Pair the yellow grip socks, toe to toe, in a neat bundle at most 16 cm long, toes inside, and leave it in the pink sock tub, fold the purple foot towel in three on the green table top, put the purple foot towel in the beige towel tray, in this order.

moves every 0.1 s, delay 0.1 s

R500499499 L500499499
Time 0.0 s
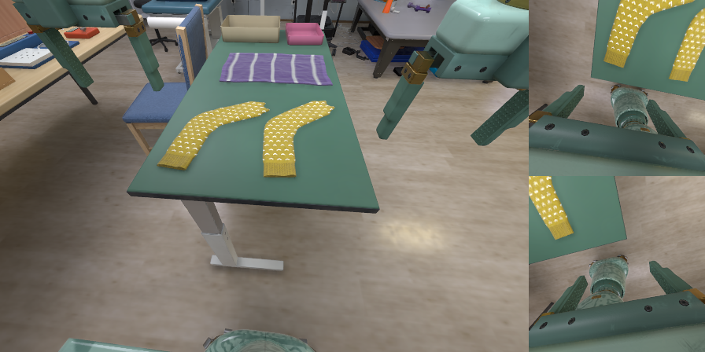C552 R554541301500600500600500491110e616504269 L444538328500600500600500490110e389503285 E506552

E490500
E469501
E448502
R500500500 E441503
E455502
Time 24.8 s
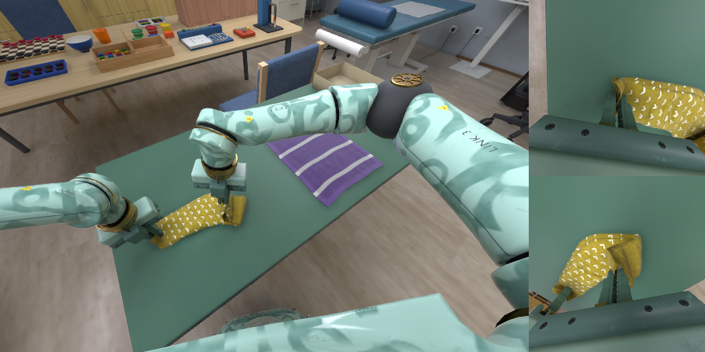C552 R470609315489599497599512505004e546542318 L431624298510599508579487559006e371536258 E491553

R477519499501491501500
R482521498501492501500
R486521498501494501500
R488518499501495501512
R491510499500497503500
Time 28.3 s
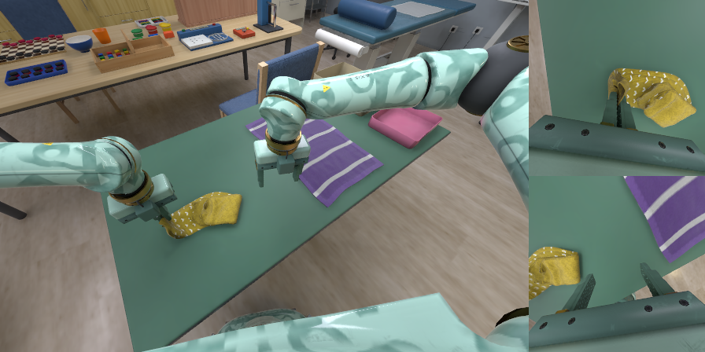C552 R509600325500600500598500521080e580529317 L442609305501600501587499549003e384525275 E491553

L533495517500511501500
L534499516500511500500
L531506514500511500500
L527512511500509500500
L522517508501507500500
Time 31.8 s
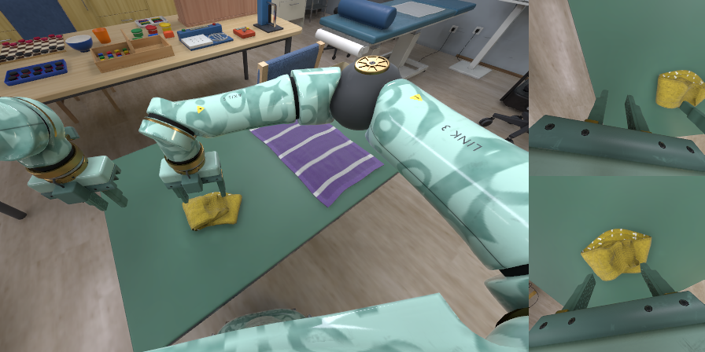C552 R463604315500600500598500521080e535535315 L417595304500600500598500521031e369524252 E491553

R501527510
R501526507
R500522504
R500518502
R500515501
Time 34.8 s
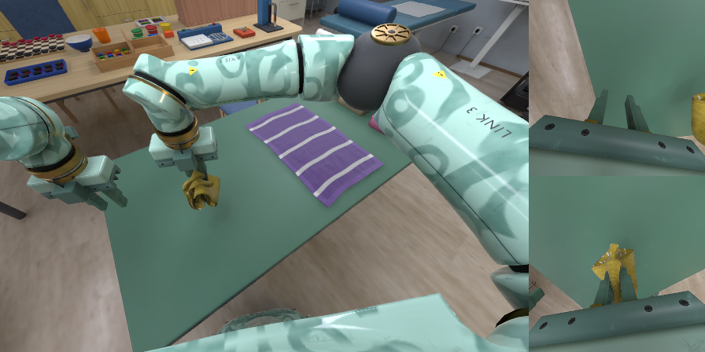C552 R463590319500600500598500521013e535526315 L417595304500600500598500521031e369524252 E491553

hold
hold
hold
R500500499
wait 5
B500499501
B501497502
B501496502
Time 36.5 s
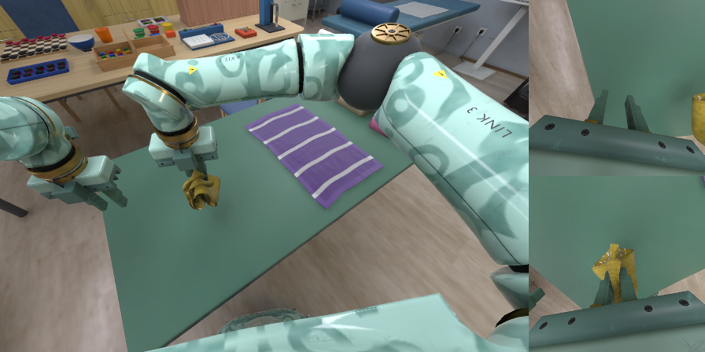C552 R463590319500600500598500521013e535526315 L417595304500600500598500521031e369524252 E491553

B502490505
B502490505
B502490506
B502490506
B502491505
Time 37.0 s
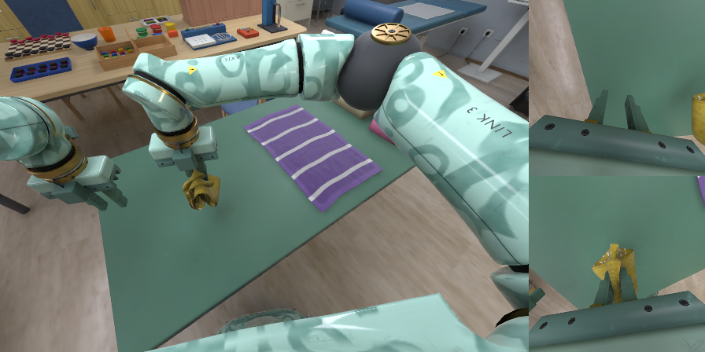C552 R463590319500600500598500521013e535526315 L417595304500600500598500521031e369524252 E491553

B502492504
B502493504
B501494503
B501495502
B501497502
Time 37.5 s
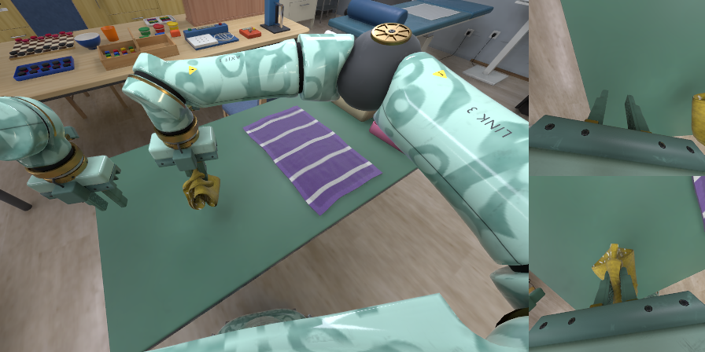C553 R463590319500600500598500521013e535526315 L417595304500600500598500521031e369524252 E491553

hold
L500500500
B500498501
B501496502
B501495503
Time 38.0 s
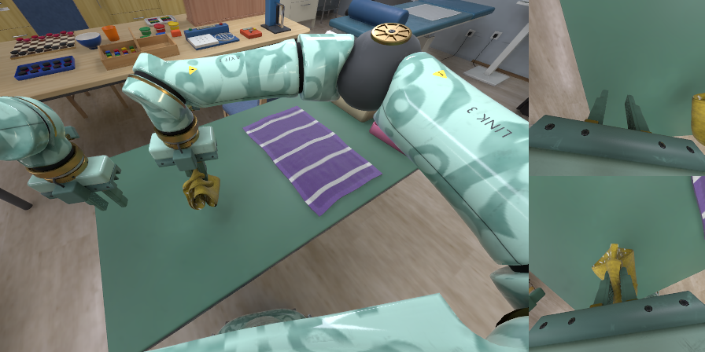C552 R463590319500600500598500521013e535526315 L417595304500600500598500521031e369524252 E491553

B501494503
B501492504
B502491505
B502491505
B502490505
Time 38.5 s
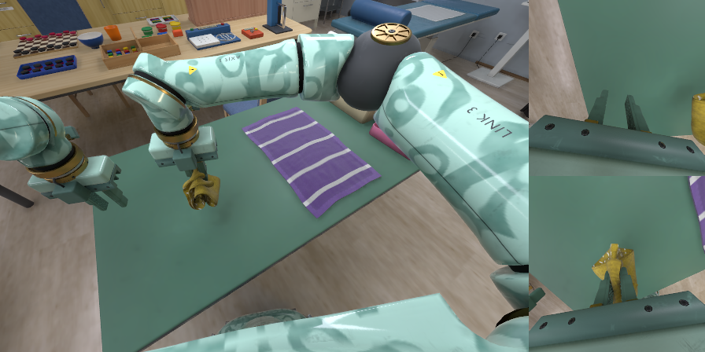C552 R463590319500600500598500521013e535526315 L417595304500600500598500521031e369524252 E491553

B502490505
B503490506
B502490506
B502490505
B502491505
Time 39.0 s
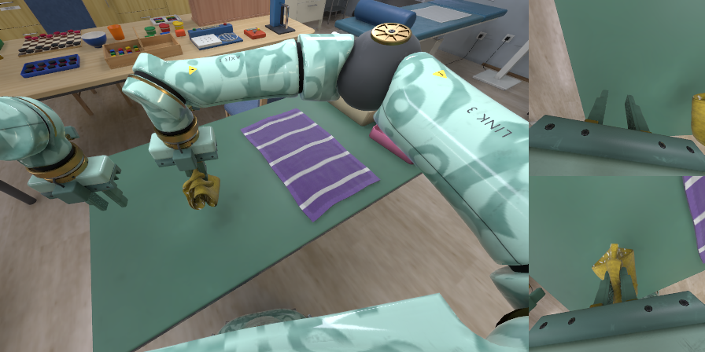C553 R463590319500600500598500521013e535526315 L417595304500600500598500521031e370524252 E491553

B502493504
B501494503
B501495503
B501496503
hold
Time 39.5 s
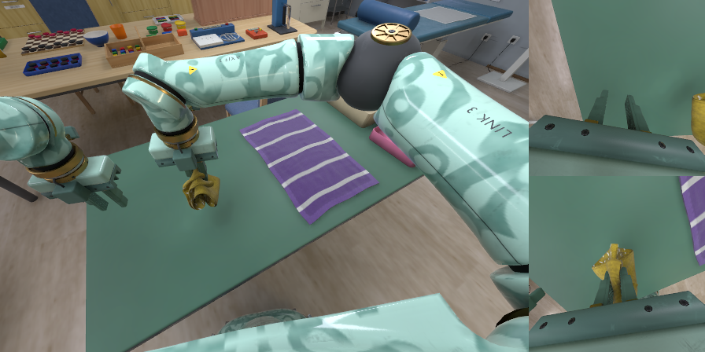C552 R463590319500600500598500521013e535526315 L417595304500600500598500521031e369524252 E491553

hold
B500499500
B500497501
B501496502
B501495503
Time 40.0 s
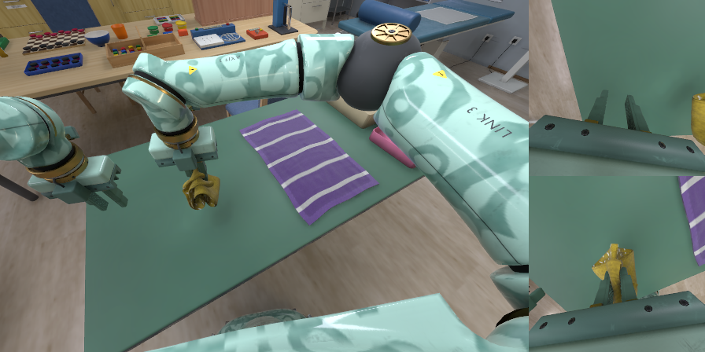C552 R463590319500600500598500521013e535526315 L417595304500600500598500521031e369524252 E491553

B501494504
B502492504
B502491505
B502491505
B502490505
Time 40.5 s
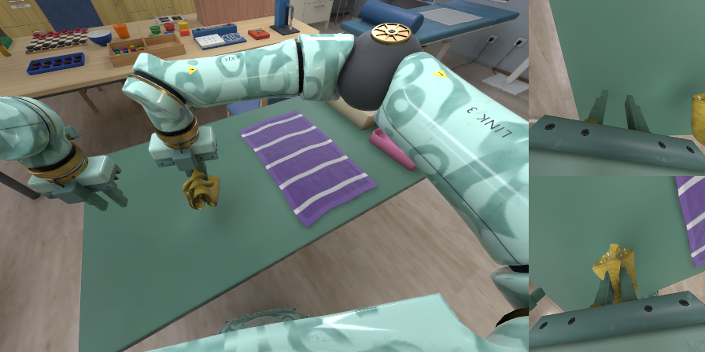C552 R463590319500600500598500521013e535526315 L417595304500600500598500521031e369524252 E491553

B502490505
B502490506
B502490506
B502490506
B502490505
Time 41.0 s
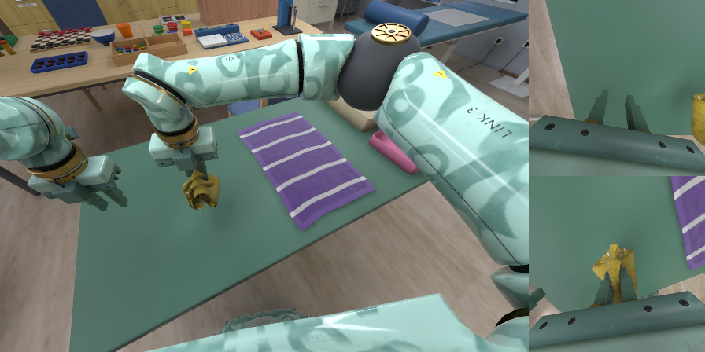C552 R463590319500600500598500521013e535526315 L417595304500600500598500521031e369524252 E491553

B502491505
B502492504
B502493504
B501494503
B501495503
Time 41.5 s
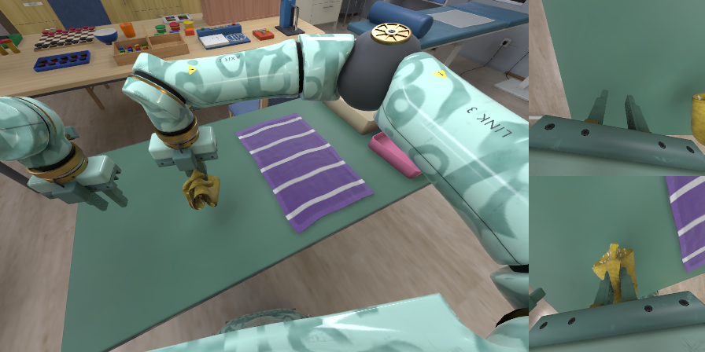C552 R463590319500600500598500521013e535526315 L417595304500600500598500521031e369524252 E491553

hold
B500498501
hold
B501498501
B501497502
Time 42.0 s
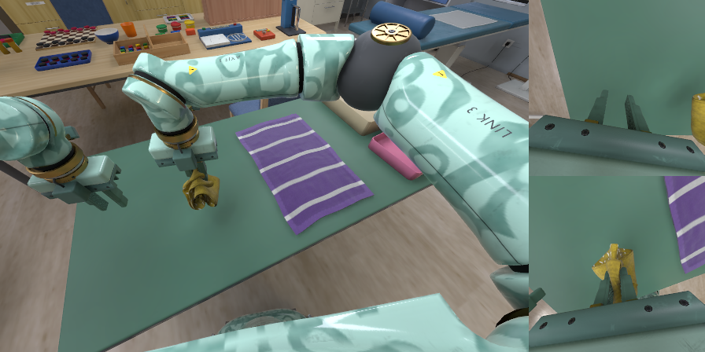C552 R463590319500600500598500521013e535526315 L417595304500600500598500521031e369524252 E491553

B501496502
B501495503
B501493504
B502491505
B502491505
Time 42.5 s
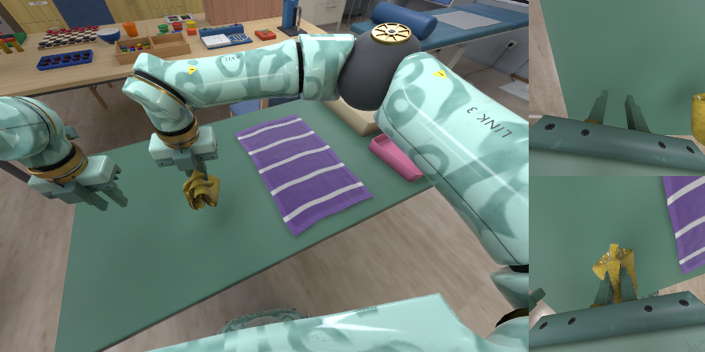C552 R463590319500600500598500521013e535526315 L417595304500600500598500521031e370524252 E491553

B502490505
B502490505
B502490506
B502490506
B502490505
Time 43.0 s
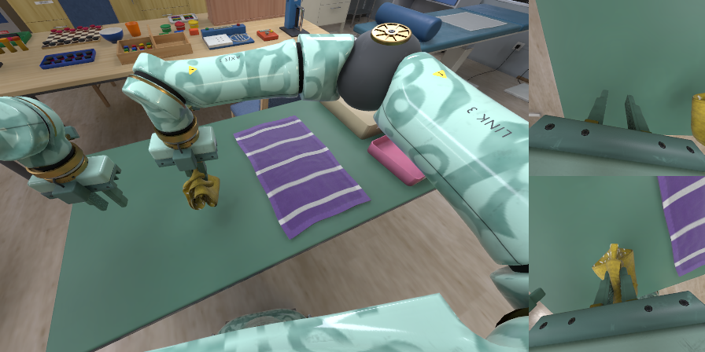C552 R463590319500600500598500521013e535526315 L417595304500600500598500521031e369524252 E491553

R500500500500499500500 B502491505
B502492504
R500499499 B502493504
B501494503
B501496502
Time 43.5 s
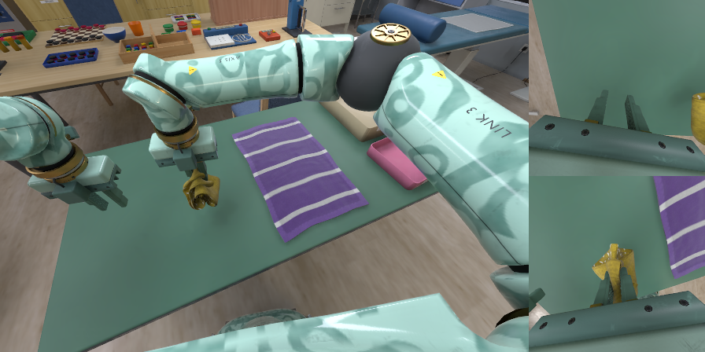C553 R463590319500600500598500521013e535526315 L417595304500600500598500521031e369524252 E491553

B501498501
hold
B500499501
B500498502
B500496502
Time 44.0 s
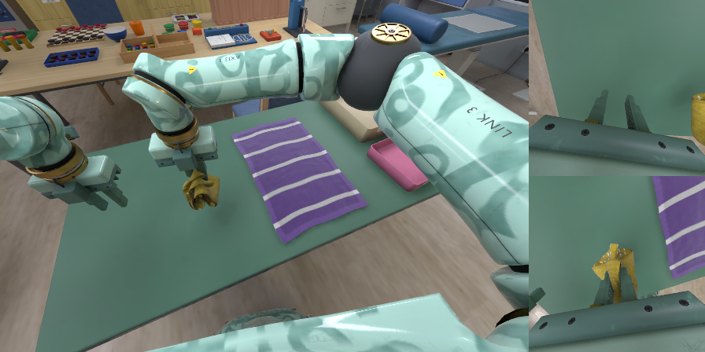C553 R463590319500600500598500521013e535526315 L417595304500600500598500521031e369524252 E491553

B501494503
B502493504
B502492504
B502491504
B502491505
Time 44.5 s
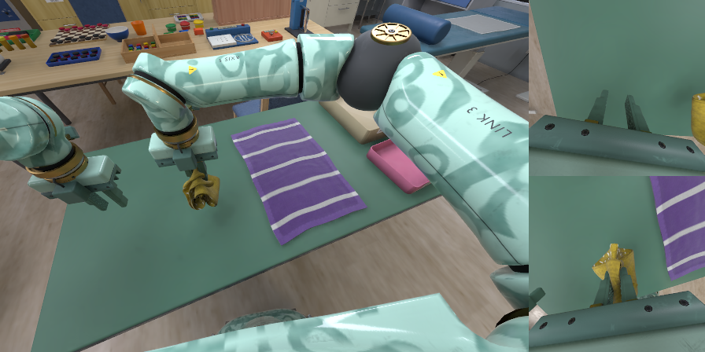C553 R463590319500600500598500521013e535526315 L417595304500600500598500521031e370524252 E491553

B502490506
B502490506
B502490506
B502490505
B502490505
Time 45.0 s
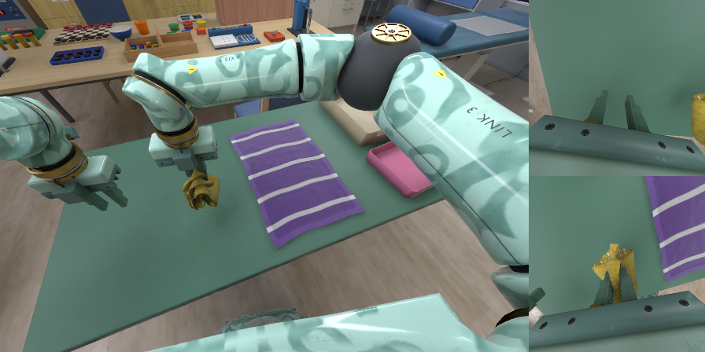C552 R463590319500600500598500521013e535526315 L417595304500600500598500521031e370524252 E491553

B502491505
B502493504
B501494503
B501495503
B501497502
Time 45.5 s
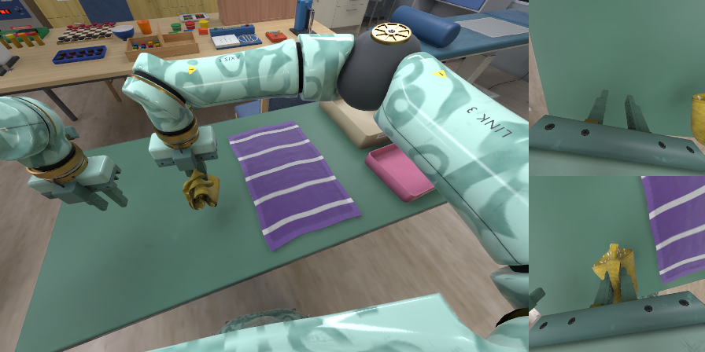C553 R463590319500600500598500521013e535526315 L417595304500600500598500521031e369524252 E491553

hold
B500499500
B500498501
B500497502
B501495503
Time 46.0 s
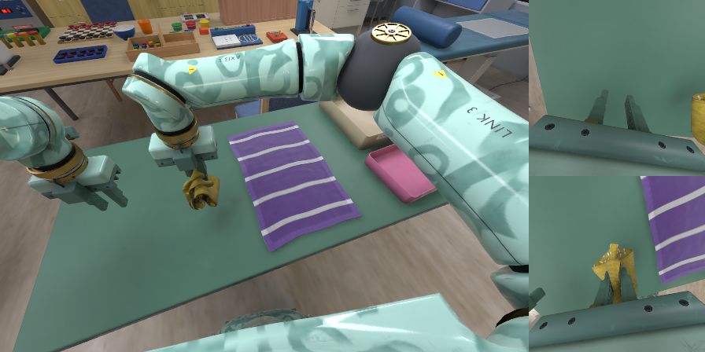C552 R463590319500600500598500521013e535526315 L417595304500600500598500521031e369524252 E491553

B501494503
B502493504
B502492504
B502491505
B502490506
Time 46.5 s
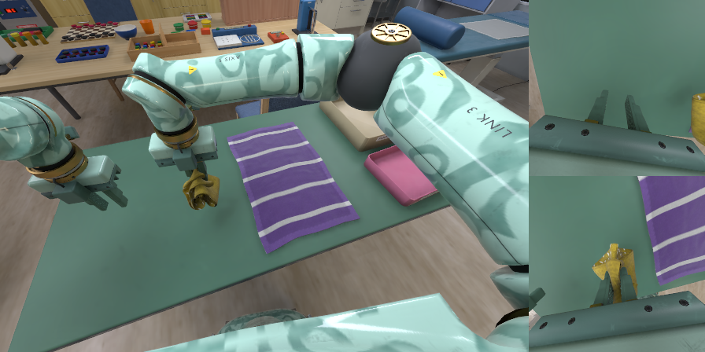C552 R463590319500600500598500521013e535526315 L417595304500600500598500521031e369524252 E491553

B502490506
B502490505
B502490505
B502490506
B502491505
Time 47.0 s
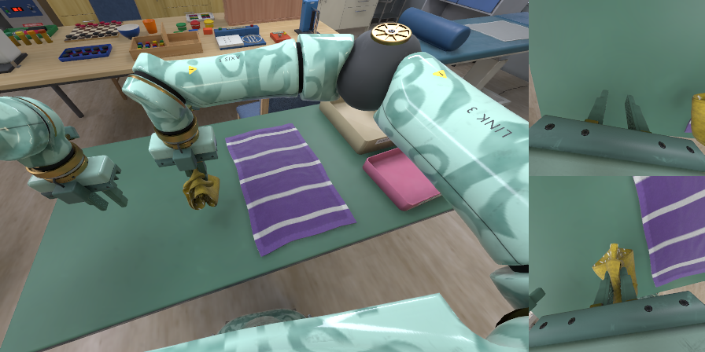C552 R463590319500600500598500521013e535526315 L417595304500600500598500521031e369524252 E491553

B502492504
B501493504
B501494503
B501496502
B501498501
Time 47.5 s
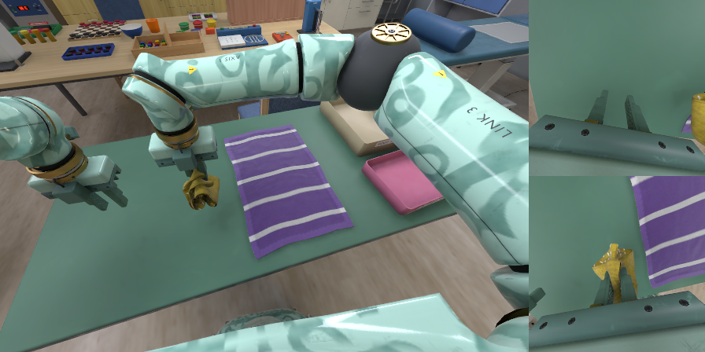C552 R463590319500600500598500521013e535526315 L417595304500600500598500521031e369524252 E491553

hold
B500499501
B500498502
B501496502
B501494503
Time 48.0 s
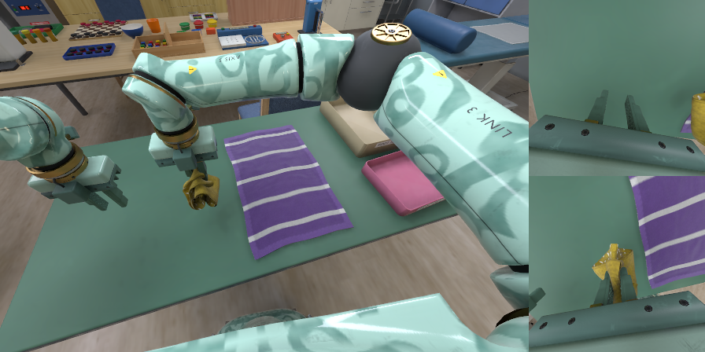C552 R463590319500600500598500521013e535526315 L417595304500600500598500521031e369524252 E491553

B501493504
B502492504
B502491504
B502491505
B502490506
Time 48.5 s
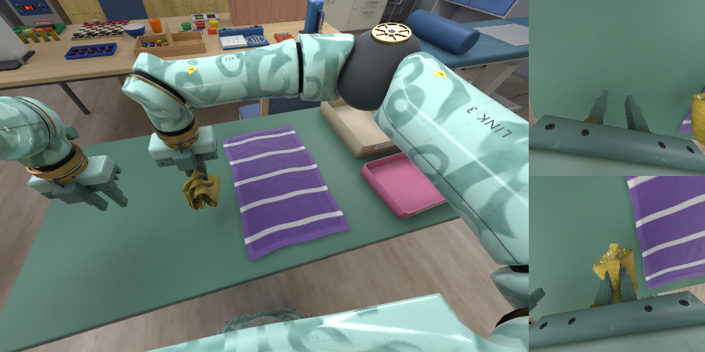C553 R463590319500600500598500521013e535526315 L417595304500600500598500521031e370524252 E491553

B502490506
B502490506
B502490505
B502490505
B502492505
